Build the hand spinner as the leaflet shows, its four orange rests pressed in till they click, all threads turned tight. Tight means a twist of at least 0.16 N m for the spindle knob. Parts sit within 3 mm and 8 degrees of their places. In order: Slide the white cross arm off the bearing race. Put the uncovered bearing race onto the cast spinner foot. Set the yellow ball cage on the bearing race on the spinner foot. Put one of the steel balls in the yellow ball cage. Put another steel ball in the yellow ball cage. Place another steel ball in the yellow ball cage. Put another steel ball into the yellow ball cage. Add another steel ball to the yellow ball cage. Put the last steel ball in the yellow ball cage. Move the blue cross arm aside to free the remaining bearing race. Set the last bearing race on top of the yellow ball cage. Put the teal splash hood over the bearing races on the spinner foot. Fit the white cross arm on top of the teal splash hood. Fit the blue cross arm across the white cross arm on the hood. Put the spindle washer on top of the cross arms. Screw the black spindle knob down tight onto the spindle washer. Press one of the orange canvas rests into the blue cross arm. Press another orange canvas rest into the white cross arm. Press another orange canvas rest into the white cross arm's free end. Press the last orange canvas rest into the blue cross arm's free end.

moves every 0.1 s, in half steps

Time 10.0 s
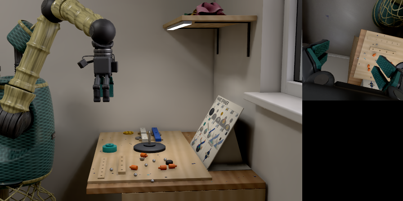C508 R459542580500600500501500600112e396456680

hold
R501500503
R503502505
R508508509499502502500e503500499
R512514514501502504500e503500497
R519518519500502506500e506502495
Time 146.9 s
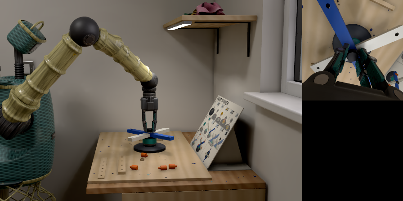C508 R497596717499600500599501512029e435482632

hold
hold
R500500500500500500500
R498500499500498500500
R498500499500484500500e508512488
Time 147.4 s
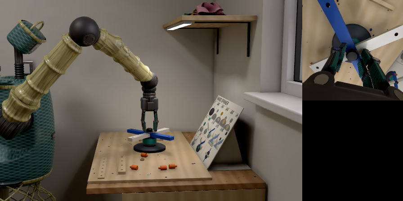C508 R497596717500600500599500515041e435482631

R500502500500466500500
R500502500500436500500e523534467
R499500502500408500500
R500500500500396500500e533552454
R500500500500394500500
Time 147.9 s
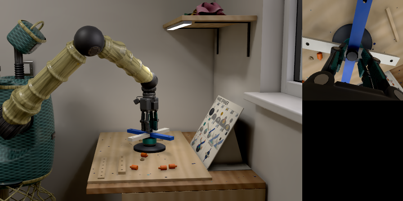C508 R497596717500600500571500571041e441491622

R500502500499394502500e530552463
R500500500498394499500e529554467
R500500500498396499500
R500500500500396500500e523548474
R499500502500394500500
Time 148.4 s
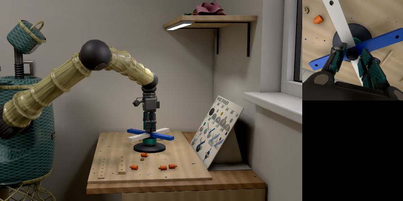C508 R498596717500600500471500596041e448504613

R500502500500394500500e522548477
R499500502500394500500
R499500502500394500500e520544483
R500500500498394499500e519544485
R500502500498394499500
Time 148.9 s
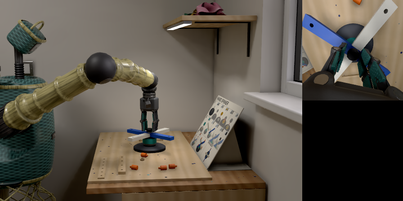C508 R498596717500600500404500528041e453516608

R497500501499394502500e514538488
R499498502500394500500e514540488
R500502500500394500500e514538490
R500500500498394499500e513536492
R499498502500396500500
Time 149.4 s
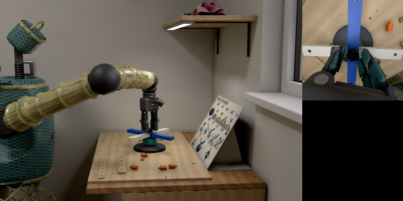C508 R498596717500600500418500443041e457526605

R500500500500394500500e511532493
R500500500500394500500e511534493
R500502500498394499500e511534497
R499500502498394499500
R497500501500398500500e509528499
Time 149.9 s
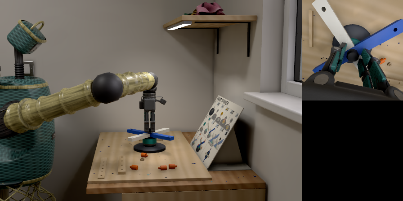C508 R498596717500600500512500401041e459534604

R499498502500422500500
R500502500500452500500
R500500500500476500500
hold
hold
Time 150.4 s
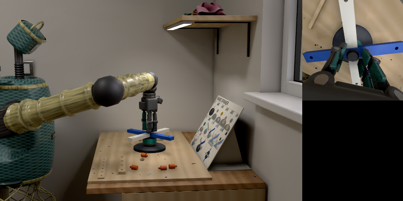C508 R498596717500600500543500410041e460537603

hold
R499498502500502500483
hold
R500500500500500500500
hold
R499500502500502500500
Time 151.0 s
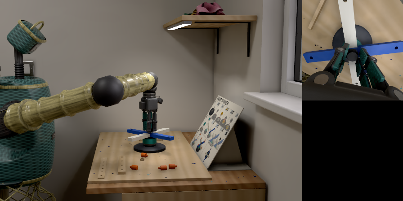C508 R498596717500600500543500410029e460537603

R499500502500516500500e502504501
R499500502500534500500
R499500502500564500500e497486503
R499500502500592500500
R499500502500604500500e491472503
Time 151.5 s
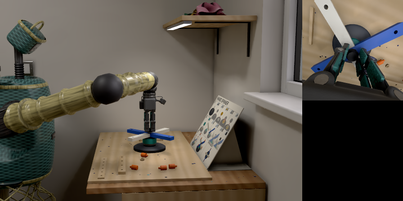C508 R498596717500600500508500400029e459534604

R499500502500606500500
R499500502500606500500e492472506
R499500504501606498500
R499500504501606498500e489468507
R501500504500606500500
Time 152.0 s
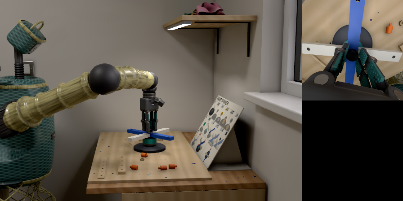C508 R497596717500600500421500438029e457526605

R501500504503606499500e489468509
R501500504503606499500
R501500504501606498500e487466508
R501500504501606498500
R503500503501606498500e485462514
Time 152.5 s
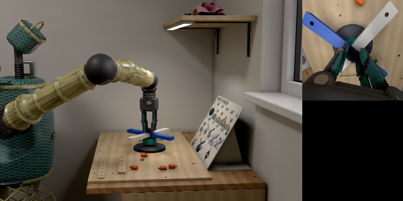C508 R497596717500600500405500531029e453516608

R503500503501606498500
R503500503501606498500e482458517
R503500503501606498500
R503500503500606500500e480456523
R503500503500606500500e481456528
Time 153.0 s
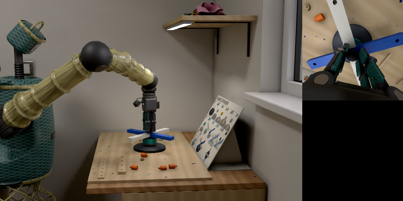C508 R497596717500600500483500599029e448505613

R503500503501606498500e476452528
R504500501501606498500e475450532
R502500501500606500500e474450536
R502500501500608500500e471450539
R502500501499606497500e470450543
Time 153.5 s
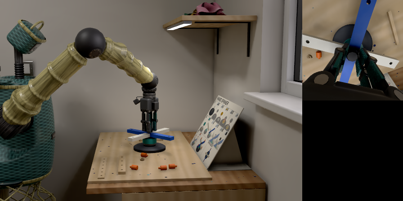C508 R497596717499600501566500575029e442492622

R502500501498600499500
R502500501500578500500e475460538
R502500501499550497500
R502500501498524499500
R502500501500508500500
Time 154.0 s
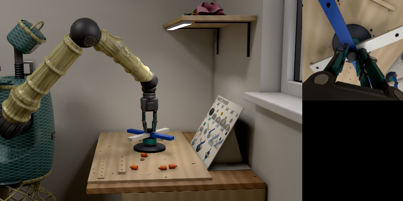C508 R497596717500600500599500514029e436483630

hold
hold
R500500500500498500512
hold
hold
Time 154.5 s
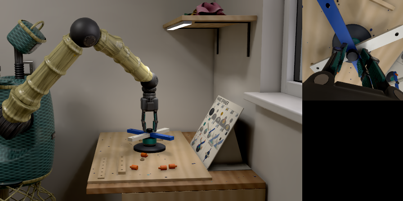C508 R497596717500600500599500513037e436483630

hold
R500500500500492500500e504508493
R500500500500478500500e509514486
R500502500500450500500e519526474
R499500502500420500500e527538462
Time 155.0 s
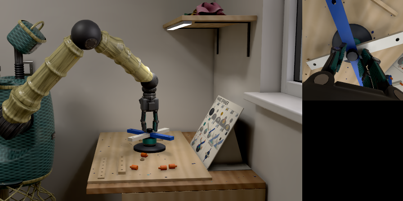C508 R497596717500600500595500531041e438486627

R500500500500402500500e530548457
R500500500500396500500e530550459
R500500500500394500500e528552463
R500500500500394500500e527550467
R500500500500394500500e524548470
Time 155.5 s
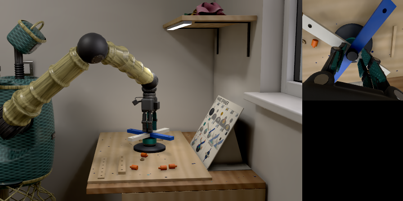C508 R498596717500600500529500596041e446499616

R499500502500394500500e523548474
R499500502498394499500e522548476
R500500500498394499500
R500502500500394500500e519542479
R497500501500394500500e519546479
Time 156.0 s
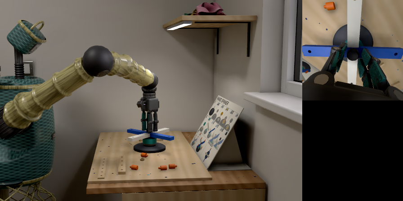C508 R498596717500600500436500577041e451511610

R500500500500394500500
R500500500500396500500e515540486
R499500502498396499500
R500502500498394499500e516538490
R499500502500394500500
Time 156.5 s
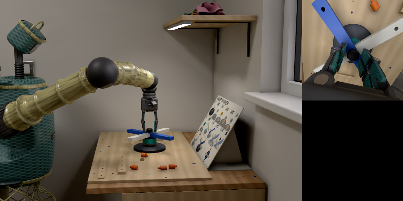C508 R498596717500600500401500489041e455522606

R500500500500394500500e513538492
R500500500500394500500
R500500500498394499500e513536493
R499498502498394499500
R497500501499394502500e510532495
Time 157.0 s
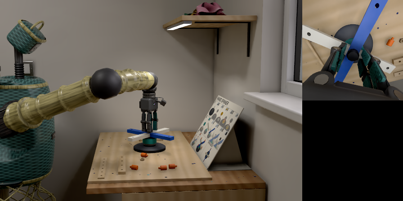C508 R498596717500600500455500411041e458531604

R499500502500394500500e510534495
R500502500500394500500
R500500500500410500500e507524498
R500500500500438500500
R500500500500464500500
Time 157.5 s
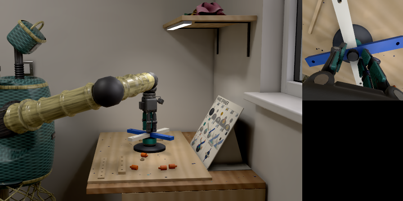C508 R498596717500600500537500407041e460538603

hold
hold
hold
hold
R500500500500500500483
hold
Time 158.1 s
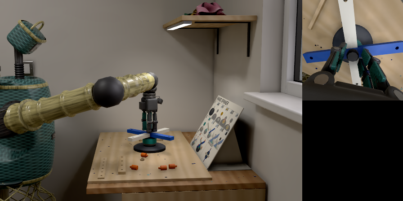C508 R497596717500600500543500410041e460538603

hold
R499500502
R499500502500508500500
R499500502500524500500e501500503
R499500502500550500500
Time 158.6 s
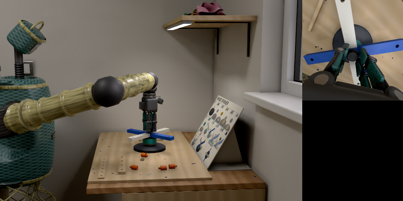C508 R498596717500600500536500407029e460538603

R499500502500580500500e495480503
R499500502500598500500
R499500502500604500500e492472506
R499500502500606500500e492474506
R499500502500606500500e492472506
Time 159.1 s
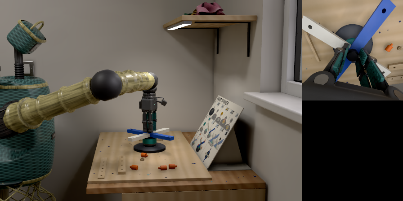C508 R498596717500600500452500412029e458531604

R499500502500606500500
R499500504500606500500e489466509
R499500504500606500500e489470509
R501500504500606500500e489468509
R501500504500606500500
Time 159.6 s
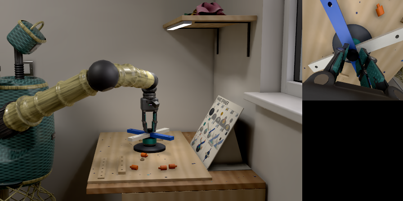C508 R497596717500600500402500483029e455522606

R501500504500606500500e488462513
R501500504501606498500e486464512
R501500503501606498500
R501500503500606500500e484460518
R503500503500606500500
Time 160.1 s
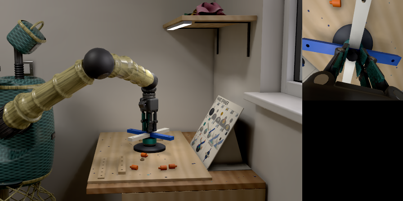C508 R497596717500600500439500579029e451511610

R503500503500606500500e483458522
R503500503501606498500e483458522
R503500503501606498500e480456523
R503498503501608498500
R503498503500606500500e473452531
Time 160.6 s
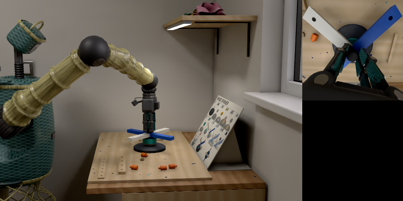C508 R497596717500600500533500594029e446499617

R502498501501606498500e473454531
R502498501501606498500
R502500501501606498500e470448543
R502498501501590498500
R502498501500564500500e480470529
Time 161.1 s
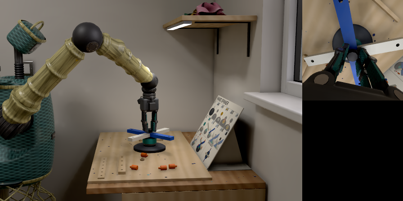C508 R497596717499600500596500529029e438487626

R502498501498536499500
R502498501499514497500
hold
R502498501500500500500
hold
hold
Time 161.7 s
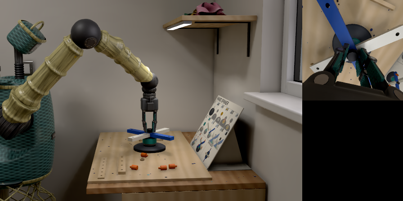C508 R497596717499600500599501512029e437484629

R502498501501498498512
hold
hold
hold
R498500499500492500500
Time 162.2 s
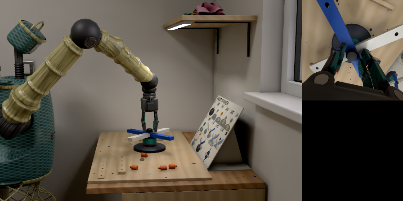C508 R498596717500600500599500513041e437484629

R498502499500476500500e511514487
R500502500500450500500
R500502500500420500500e526540464
R500500500500402500500e532552458
R500500500498396499500e532554460
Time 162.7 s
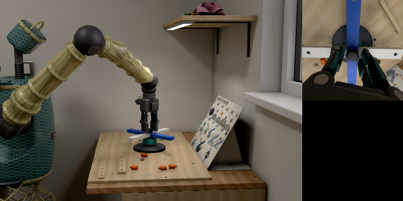C508 R497597717500600500577500563041e442492621

R500500500498394499500
R499500502499394502500e527550469
R499500502499394502500e526552470
R500502500500394500500e524550472
R499500502500394500500
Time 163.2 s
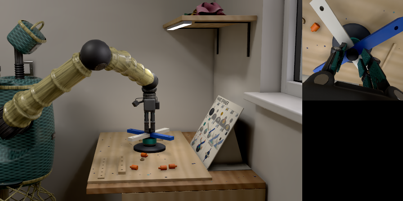C508 R498597717500600500490500599041e449506613

R499498502500394500500e519544479
R500500500500394500500e519546479
R500502500500396500500e518544483
R500500500500396500500e517540485
R499500502498394499500e516538488
